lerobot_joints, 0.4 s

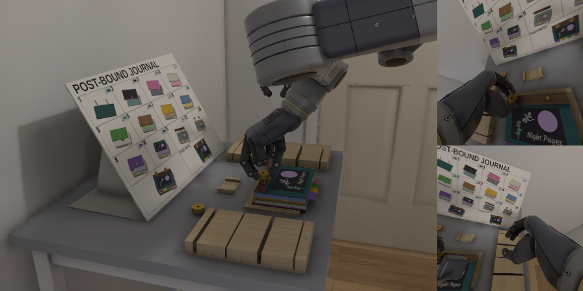R joints 62 59 -83 123 37 -83 75, 460 -163 190, 9 32 -94, 96 -30 -1, 26, tips 15 27 124, 23 67 125, 6 68 126, -10 40 66, -21 39 60. L joints 13 76 -110 99 40 -92 121, 446 37 67, 0 0 -100, -91 -42 0, 18, tips 14 -29 124, 23 -62 125, 6 -62 125, -10 -43 56, -22 -41 51. Torso joints 599. Base. Camera 281 813 414, 30 -89 -34, -95 -31 -3
{"right_j1.pos": 61.9, "right_j2.pos": 59.2, "right_j3.pos": -82.9, "right_j4.pos": 123.4, "right_j5.pos": 37.4, "right_j6.pos": -82.8, "right_j7.pos": 75.0, "right_grip.pos": 27, "right_thumb_x.pos": 14.9, "right_thumb_y.pos": 26.7, "right_thumb_z.pos": 124.2, "right_index_x.pos": 23.5, "right_index_y.pos": 66.8, "right_index_z.pos": 125.2, "right_middle_x.pos": 6.3, "right_middle_y.pos": 67.8, "right_middle_z.pos": 125.8, "right_ring_x.pos": -9.7, "right_ring_y.pos": 40.0, "right_ring_z.pos": 66.1, "right_little_x.pos": -21.4, "right_little_y.pos": 39.3, "right_little_z.pos": 59.5, "left_j1.pos": 12.6, "left_j2.pos": 76.2, "left_j3.pos": -109.8, "left_j4.pos": 99.3, "left_j5.pos": 39.7, "left_j6.pos": -91.8, "left_j7.pos": 121.2, "left_grip.pos": 19, "left_thumb_x.pos": 14.4, "left_thumb_y.pos": -29.1, "left_thumb_z.pos": 124.2, "left_index_x.pos": 23.5, "left_index_y.pos": -62.0, "left_index_z.pos": 125.0, "left_middle_x.pos": 5.5, "left_middle_y.pos": -62.0, "left_middle_z.pos": 125.2, "left_ring_x.pos": -10.3, "left_ring_y.pos": -42.9, "left_ring_z.pos": 55.9, "left_little_x.pos": -21.8, "left_little_y.pos": -41.3, "left_little_z.pos": 51.1, "t1.pos": 599.3, "forward.pos": 0.0, "left.pos": 0.0, "turn_left.pos": 0.0}

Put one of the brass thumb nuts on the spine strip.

{"right_j1.pos": 61.9, "right_j2.pos": 59.2, "right_j3.pos": -82.9, "right_j4.pos": 123.4, "right_j5.pos": 37.4, "right_j6.pos": -82.8, "right_j7.pos": 75.1, "right_grip.pos": 27, "right_thumb_x.pos": 15.0, "right_thumb_y.pos": 26.5, "right_thumb_z.pos": 124.2, "right_index_x.pos": 23.5, "right_index_y.pos": 66.3, "right_index_z.pos": 125.6, "right_middle_x.pos": 6.3, "right_middle_y.pos": 67.8, "right_middle_z.pos": 125.8, "right_ring_x.pos": -9.8, "right_ring_y.pos": 39.6, "right_ring_z.pos": 66.1, "right_little_x.pos": -21.2, "right_little_y.pos": 39.3, "right_little_z.pos": 60.1, "left_j1.pos": 12.4, "left_j2.pos": 75.4, "left_j3.pos": -110.4, "left_j4.pos": 98.7, "left_j5.pos": 38.9, "left_j6.pos": -91.2, "left_j7.pos": 121.4, "left_grip.pos": 4, "left_thumb_x.pos": 14.2, "left_thumb_y.pos": -42.3, "left_thumb_z.pos": 120.3, "left_index_x.pos": 22.3, "left_index_y.pos": -56.5, "left_index_z.pos": 123.4, "left_middle_x.pos": 5.4, "left_middle_y.pos": -53.3, "left_middle_z.pos": 121.5, "left_ring_x.pos": -10.7, "left_ring_y.pos": -42.4, "left_ring_z.pos": 56.3, "left_little_x.pos": -21.3, "left_little_y.pos": -41.2, "left_little_z.pos": 51.5, "t1.pos": 599.3, "forward.pos": 0.0, "left.pos": 0.0, "turn_left.pos": 0.0}
